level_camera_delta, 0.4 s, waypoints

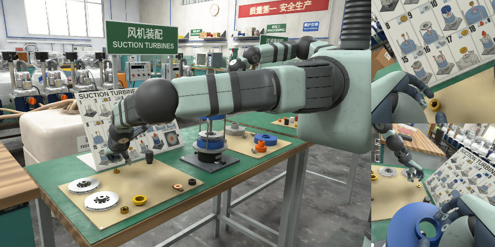R 100 213 1006, -3 89 -45, -100 0 6, 20, tips 14 16 91, 14 60 92, 5 37 53, -8 35 47. L -207 374 867, 25 90 35, 81 1 -59, 16, tips 14 -20 91, 14 -59 92, 5 -36 62, -8 -34 55. Base. Camera 416, 0 26 97, 100 -1 0

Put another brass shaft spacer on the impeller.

R500521500500500500486t501513495i502487495m500500500r500500500 L489508505500500500501t500500500i500500500m500500500r500500500 B500500500
